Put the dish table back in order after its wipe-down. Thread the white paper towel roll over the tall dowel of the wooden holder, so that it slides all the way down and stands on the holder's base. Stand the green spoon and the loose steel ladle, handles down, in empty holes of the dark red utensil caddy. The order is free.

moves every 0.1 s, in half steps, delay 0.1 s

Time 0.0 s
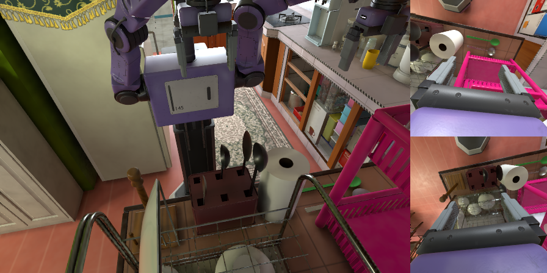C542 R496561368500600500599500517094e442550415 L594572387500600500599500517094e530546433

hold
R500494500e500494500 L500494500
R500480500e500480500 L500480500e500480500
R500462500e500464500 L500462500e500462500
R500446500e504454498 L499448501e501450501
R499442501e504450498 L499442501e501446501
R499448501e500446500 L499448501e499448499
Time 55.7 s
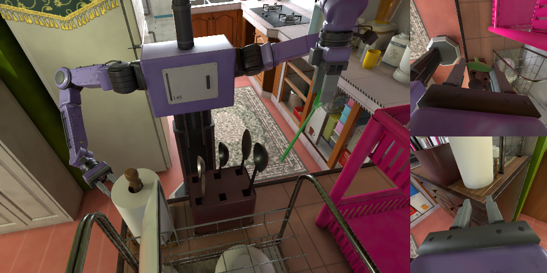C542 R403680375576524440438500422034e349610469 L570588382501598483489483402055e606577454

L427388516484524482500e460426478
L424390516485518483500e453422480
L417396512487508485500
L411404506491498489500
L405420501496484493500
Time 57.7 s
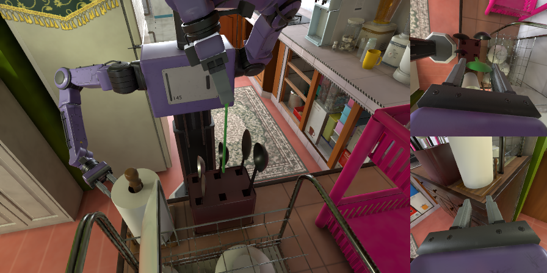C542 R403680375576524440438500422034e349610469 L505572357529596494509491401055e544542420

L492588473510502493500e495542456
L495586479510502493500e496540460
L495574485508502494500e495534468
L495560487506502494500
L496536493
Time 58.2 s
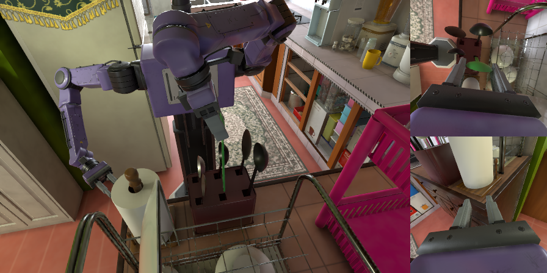C542 R403680375576524440438500422034e349610469 L502590351534594501508498400055e541551411

L498516496501500499500
L500504500
hold
hold
hold
L497506500
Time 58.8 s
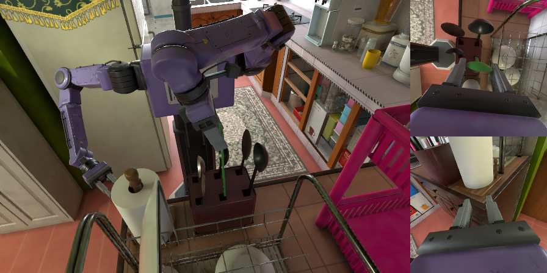C542 R403680375576524440438500422034e349610469 L502595350536593503508500400055e540553409

L494514500
L496522502500500503500
L499526501
L503528500
L503530500
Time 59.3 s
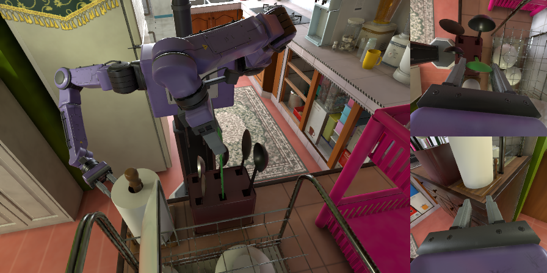C542 R403680375576524440438500422034e349610469 L501599350535594503508500400055e541554408

L503542500
L503556500499500501500e526526484
L504572501500500503500
L504580501
L504584501
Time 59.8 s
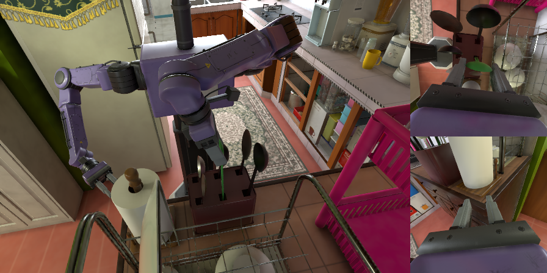C542 R403680375576524440438500422034e349610469 L502612350534594503508500400055e546560404

L503584500e521540481
L501576501499500501500
L501566501
L501556501
L501552501
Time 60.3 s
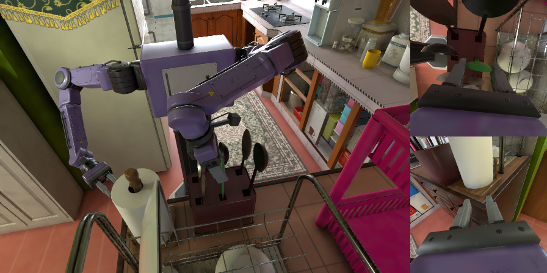C542 R403680375576524440438500422034e349610469 L502627350533594502508500400055e549566401

L501546501
L500542500e507526490
L500526500
hold
hold
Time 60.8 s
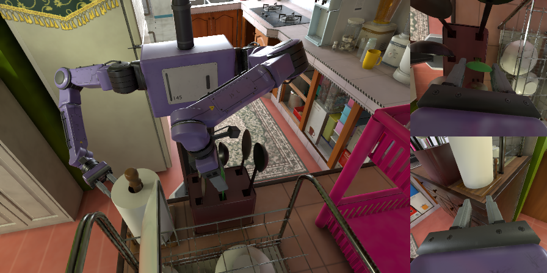C542 R403680375576524440438500422034e349610469 L502635350533594502508500400055e550571399

L500500500
hold
L500500500
L500500500500500500511
hold
hold
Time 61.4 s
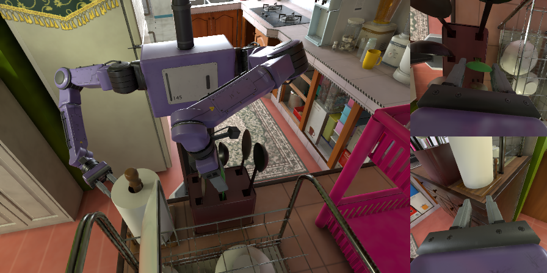C542 R403680375576524440438500422034e349610469 L502636350533594502508500400060e550571399

hold
hold
hold
L501486501
L501460501
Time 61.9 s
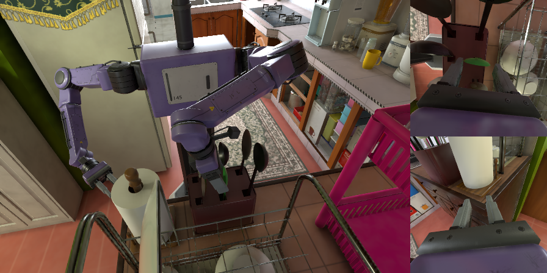C542 R403680375576524440438500422034e349610469 L502635350533594502508500400066e550571399

L501432501
L502412504
L505404513e499454524
L509402528
L517406549
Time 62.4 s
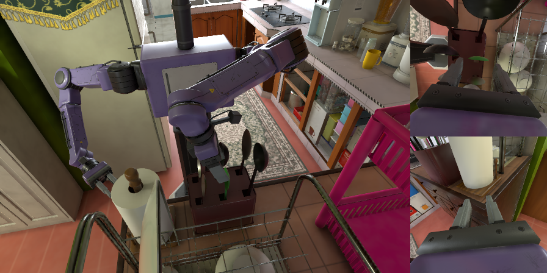C542 R403680375576524440438500422034e349610469 L503622351533594502508499400066e550564403

L527412576
L532422594e551438565
L535432602e554446568
L531446593
L524460573
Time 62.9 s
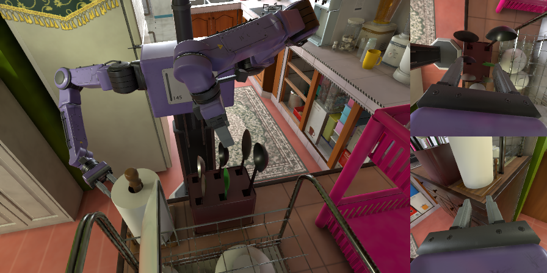C542 R403680375576524440438500422034e349610469 L508602368532595501508499400066e560549417

L515474548503500500500
L509488525
hold
hold
hold
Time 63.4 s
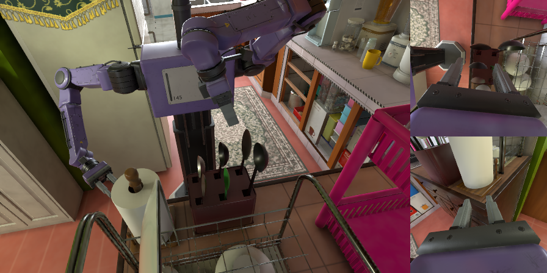C542 R403680375576524440438500422034e349610469 L511598376532595502507500400066e563546422

L500500500
hold
hold
hold
hold
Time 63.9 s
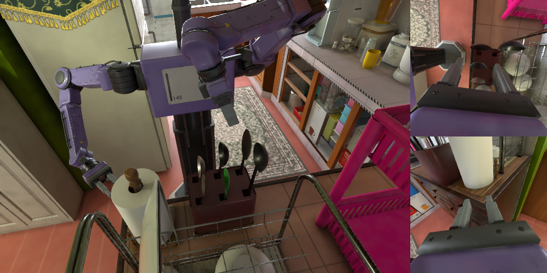C542 R403680375576524440438500422034e349610469 L511598376532595502508500400066e563546422

hold
hold
hold
hold
hold
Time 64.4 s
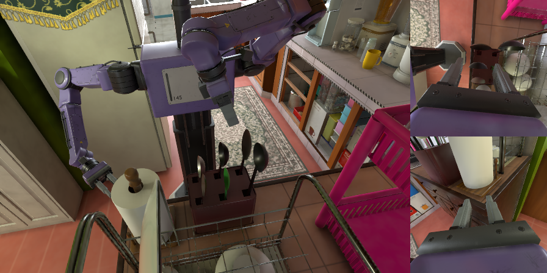C542 R403680375576524440438500422034e349610469 L511598376532595502508500400066e563546422

done
